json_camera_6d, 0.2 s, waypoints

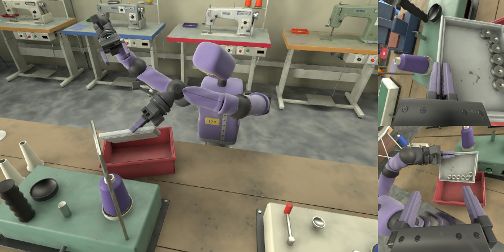R -251 -241 830, 44 80 -40, -90 42 -14, 68. L -167 9 728, -72 69 -9, 2 15 99, 3. Camera 683, 0 -79 -61
{"right": {"position": [-0.251, -0.241, 0.830], "rotation": [-0.058, -0.422, -0.905, -0.897, 0.419, -0.138], "gripper": 0.068}, "left": {"position": [-0.167, 0.009, 0.728], "rotation": [-0.695, -0.709, 0.123, 0.018, 0.154, 0.988], "gripper": 0.003}}

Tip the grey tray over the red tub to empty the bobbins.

{"right": {"position": [-0.251, -0.241, 0.830], "rotation": [-0.057, -0.423, -0.904, -0.898, 0.418, -0.139], "gripper": 0.068}, "left": {"position": [-0.194, -0.036, 0.744], "rotation": [-0.458, -0.609, 0.647, 0.287, 0.588, 0.756], "gripper": 0.000}}
